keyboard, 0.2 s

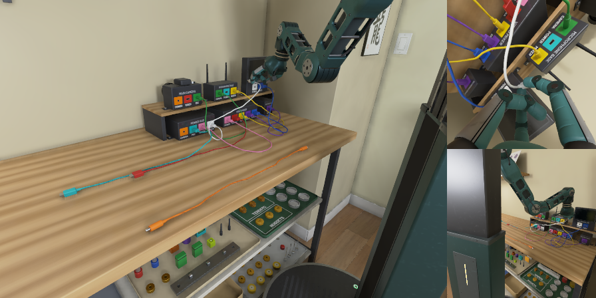R 143 185 1114, -60 64 49, -55 -77 33, 20, tips 0 29 105, 11 6 151, -12 7 151. Base. Camera 370, 0 42 91, 100 -1 0

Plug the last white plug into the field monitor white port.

> d37 f17 w27 k3 e7 x15
